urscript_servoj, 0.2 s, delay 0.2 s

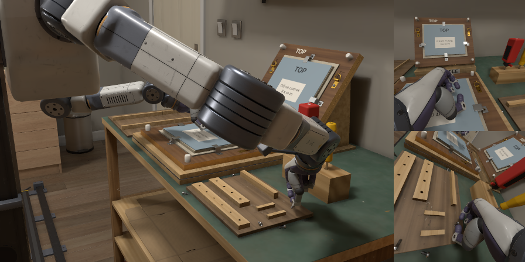R joints 49 57 -75 84 99 -40 -51, 529 -276 26, 0 -1 -100, 48 88 -1, 5, tips 18 32 106, 18 62 108, 6 43 74, -10 40 66, -22 39 60. L joints 3 32 -26 113 17 -39 59, 527 113 109, 28 -60 -75, -96 -17 -22, 5, tips 17 -32 106, 18 -61 108, 6 -44 74, -10 -40 66, -21 -39 59. Torso joints 819. Base. Camera -82 -974 493, 43 85 -30, 89 -45 0
servoj([0.8500, 0.9885, -1.3134, 1.4719, 1.7292, -0.6973, -0.8895]) # right
rq_move(241) # right
set_thumb([0.018, 0.032, 0.106]) # right
set_index([0.018, 0.062, 0.108]) # right
set_middle([0.006, 0.043, 0.074]) # right
set_ring([-0.010, 0.040, 0.066]) # right
set_little([-0.022, 0.039, 0.060]) # right
servoj([0.0552, 0.5513, -0.4622, 1.9792, 0.2966, -0.6748, 1.0315]) # left
rq_move(241) # left
set_thumb([0.017, -0.032, 0.106]) # left
set_index([0.018, -0.061, 0.108]) # left
set_middle([0.006, -0.044, 0.074]) # left
set_ring([-0.010, -0.040, 0.066]) # left
set_little([-0.021, -0.039, 0.059]) # left
set_torso([0.819])
set_base([0.000, 0.000, 0.0000])

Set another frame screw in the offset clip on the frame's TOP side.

servoj([0.7363, 1.0440, -1.2505, 1.6763, 1.0288, -0.5675, 0.1300]) # right
rq_move(242) # right
set_thumb([0.018, 0.032, 0.107]) # right
set_index([0.018, 0.061, 0.108]) # right
set_middle([0.006, 0.043, 0.075]) # right
set_ring([-0.010, 0.040, 0.067]) # right
set_little([-0.021, 0.039, 0.059]) # right
servoj([0.0544, 0.5506, -0.4618, 1.9808, 0.2946, -0.6763, 1.0317]) # left
rq_move(242) # left
set_thumb([0.017, -0.033, 0.106]) # left
set_index([0.018, -0.062, 0.108]) # left
set_little([-0.021, -0.039, 0.058]) # left
set_base([0.000, 0.000, -0.0001])
